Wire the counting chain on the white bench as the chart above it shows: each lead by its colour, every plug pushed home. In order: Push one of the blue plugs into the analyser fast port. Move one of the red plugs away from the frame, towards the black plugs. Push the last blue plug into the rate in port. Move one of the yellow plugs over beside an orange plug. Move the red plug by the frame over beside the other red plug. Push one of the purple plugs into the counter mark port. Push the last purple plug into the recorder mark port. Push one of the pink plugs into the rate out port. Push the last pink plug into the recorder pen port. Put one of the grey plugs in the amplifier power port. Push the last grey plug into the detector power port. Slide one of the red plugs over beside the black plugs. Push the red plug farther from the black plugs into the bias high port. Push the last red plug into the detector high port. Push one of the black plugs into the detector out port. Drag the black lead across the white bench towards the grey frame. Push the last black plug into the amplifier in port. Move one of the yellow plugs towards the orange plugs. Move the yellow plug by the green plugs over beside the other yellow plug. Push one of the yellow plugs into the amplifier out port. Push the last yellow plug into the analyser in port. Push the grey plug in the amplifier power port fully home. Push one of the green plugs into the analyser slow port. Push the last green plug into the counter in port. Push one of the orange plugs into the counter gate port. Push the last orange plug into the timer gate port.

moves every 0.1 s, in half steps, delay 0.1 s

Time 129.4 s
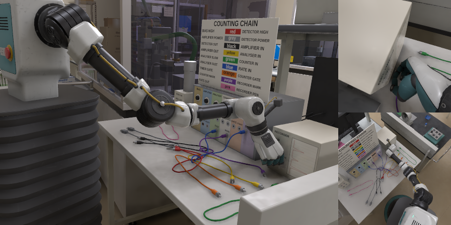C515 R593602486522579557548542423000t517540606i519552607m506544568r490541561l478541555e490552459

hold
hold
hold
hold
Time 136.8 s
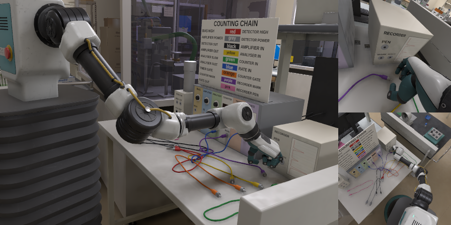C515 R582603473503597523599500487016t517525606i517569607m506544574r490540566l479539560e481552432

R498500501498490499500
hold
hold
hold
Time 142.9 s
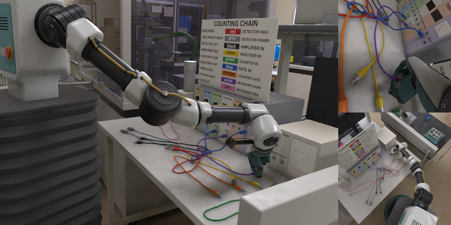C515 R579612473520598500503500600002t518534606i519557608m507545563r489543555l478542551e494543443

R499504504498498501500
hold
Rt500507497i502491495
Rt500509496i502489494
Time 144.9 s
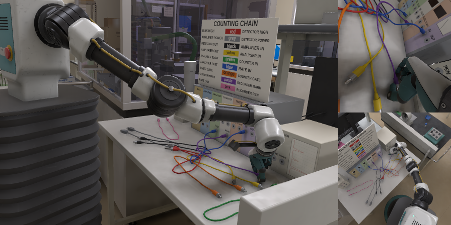C515 R580614474519598500501500600017t517525606i517572607m507543573r490540565l479539559e498540451

Rt501509497i502490497m500500497r500500497
Rt500502500i500498501m500500497r500500497l501501498
Rt499496502i499504503m500500497l500500498
Ri499504503m500500497r500500497l500500498
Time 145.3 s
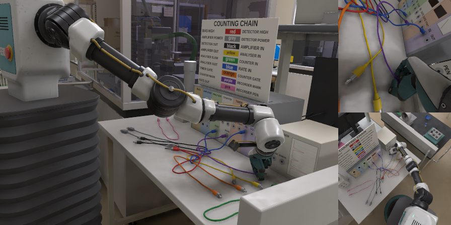C515 R580614474519598500501500600000t518536603i519559604m507543570r490541562l479539556e498540451

R494492500r500501498l500501498
R496488499t500492501i499506501m499500506r500500505l500500504
R498482499t500493501
R499470498500502500500m500500506
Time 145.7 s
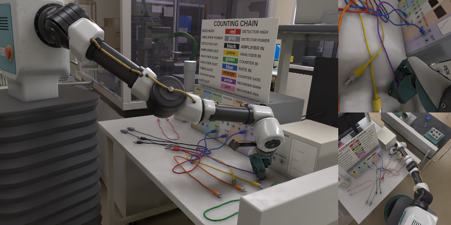C515 R580614474519598499501500600008t517530605i518564607m506543568r490541560l479540554e498541450

R497460497498504501500r500500502l500500502
R492454494497510503500
R488456493493516504500r500500501
R485462492492526507500
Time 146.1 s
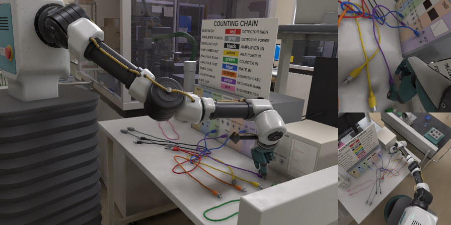C515 R580608474518598498504502600015t517525606i517568607m506543574r490541565l478539559e496541444

R483472492490534507500
R486482489491542505500
R491488490493548504500
R497492488498554501500
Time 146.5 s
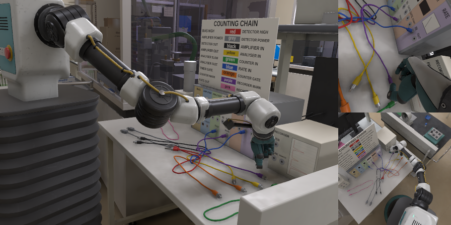C515 R578602471512598488526509596015t517525606i517568607m506543574r490541566l478539559e491543434

R504496491501556498500
R506500492505556496500
R507500496509554495500
R503498497510546493500
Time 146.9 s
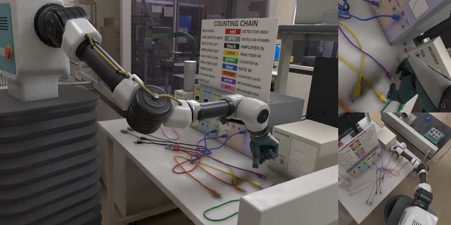C515 R578602469507598484560508579015t517525606i517568607m506543574r490541566l478539559e487544429

R500498500508536493500
R496496501507526496500
R496496501505516496500
hold
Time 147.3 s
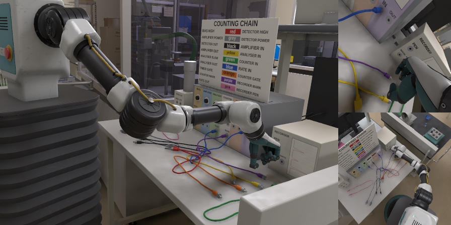C515 R579602469507599489579501561015t517525606i517568607m506543574r490541566l478539559e483547427

hold
hold
R501506504
R506518507
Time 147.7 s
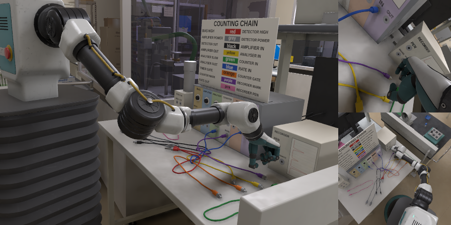C515 R579602469508599489581500558015t517525606i517568607m506543574r490541566l478539559e483547426

R510532512
R513540515501500502500
R508542514
R503534512
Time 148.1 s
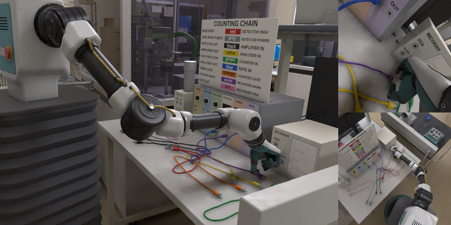C515 R582610471507599490581500558015t517525606i517568607m506543574r490541566l478539559e484551434

R497524505
R498514501
hold
hold
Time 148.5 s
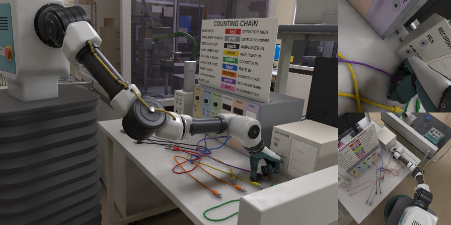C515 R582615472507599490581500558015t517525606i517568607m506543574r490541566l478539559e484553439

Ri500501501
Rt500505500i500496501
hold
hold
Rt500502500i500496501
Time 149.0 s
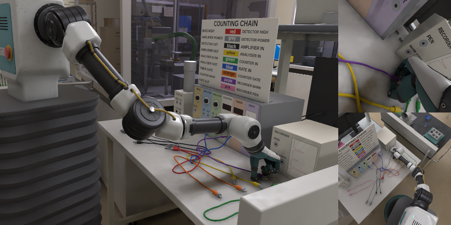C515 R582615472507599490581500558010t517529606i518565607m506543574r490541566l478539559e484553439

Ri500496501
Rt500497500i500496501
R496500499498500501500i501496501
Rt500497500i501496501
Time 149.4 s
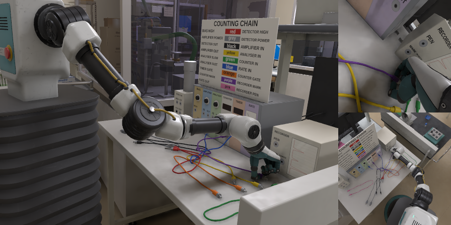C515 R582614472507599490581500558008t517529606i518561607m506543574r490541566l478539559e484553439

Ri500496500
Ri500496500
Ri500496500
Ri500496501
